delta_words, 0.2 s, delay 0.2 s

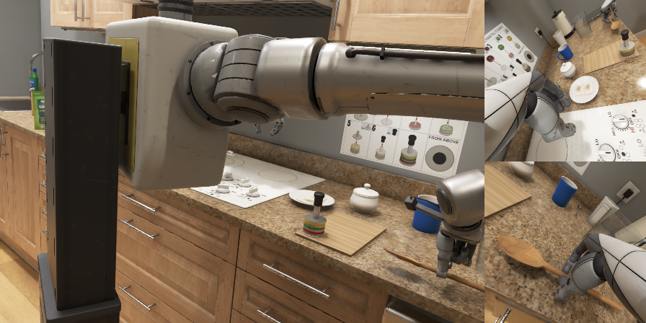R 475 394 751, 0 100 0, 66 0 75, 0, tips 18 39 122, 19 61 124, 7 49 68, -11 47 60. L 102 217 1313, 0 100 0, -96 0 27, 32, tips 15 -27 134, 25 -75 135, 7 -75 135, -12 -75 132. Base. Camera 424, 3 25 97, 99 -10 0

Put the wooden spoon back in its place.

R down 22 near 1 cw 1t498506498i501494497m500499501r500500500 L right 0 tipaway 0 open 1t500500500 B500500500
